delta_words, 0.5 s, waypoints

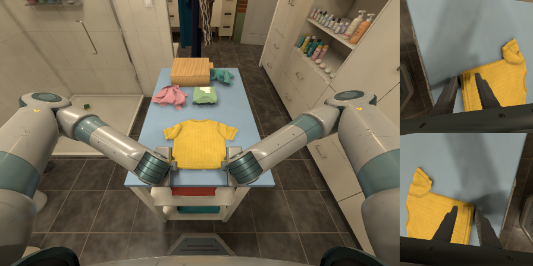R 118 593 318, 0 87 50, 1 50 -87, 40. L -123 593 317, 0 87 50, 0 -50 87, 40. Base. Head 0 50. Camera 635, 0 77 64, 100 0 0

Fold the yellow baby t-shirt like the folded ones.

R right 10 up 80 away 29 tipnear 30 open 3 L left 10 up 80 away 29 tipnear 30 open 3 B500500500 E499500
